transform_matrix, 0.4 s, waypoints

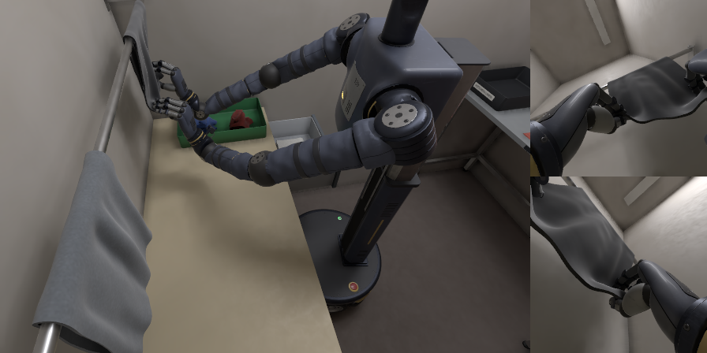R 759 -260 1127, 94 -5 33, -33 -7 94, 14, tips 15 29 124, 21 56 125, 4 59 125, -12 53 122, -27 55 109. L 685 -79 1123, 92 -14 35, 37 7 -93, 0, tips 15 -38 125, 22 -52 126, 5 -48 126, -13 -47 122, -27 -49 109. Base. Camera 353 655 1636, 0 -65 -76, -100 0 0
right matrix: 0.026 -0.333 0.942 0.759 0.996 -0.073 -0.054 -0.260 0.086 0.940 0.330 1.127; gripper: 0.014; thumb: 0.015 0.029 0.124; index: 0.021 0.056 0.125; middle: 0.004 0.059 0.125; ring: -0.012 0.053 0.122; little: -0.027 0.055 0.109
left matrix: -0.108 0.365 0.925 0.685 -0.987 0.073 -0.144 -0.079 -0.120 -0.928 0.353 1.123; gripper: 0.000; thumb: 0.015 -0.038 0.125; index: 0.022 -0.052 0.126; middle: 0.005 -0.048 0.126; ring: -0.013 -0.047 0.122; little: -0.027 -0.049 0.109
base: 0.000 0.000 0.000

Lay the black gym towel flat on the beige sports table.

right matrix: 0.026 -0.333 0.942 0.758 0.996 -0.073 -0.054 -0.260 0.087 0.940 0.330 1.124; gripper: 0.013; middle: 0.004 0.060 0.125; ring: -0.012 0.052 0.122; little: -0.027 0.054 0.109
left matrix: -0.107 0.365 0.925 0.685 -0.987 0.073 -0.144 -0.079 -0.120 -0.928 0.353 1.123; thumb: 0.021 -0.077 0.104; index: 0.019 -0.030 0.116; middle: 0.005 -0.037 0.120; ring: -0.013 -0.048 0.122
base: 0.000 0.000 -0.001
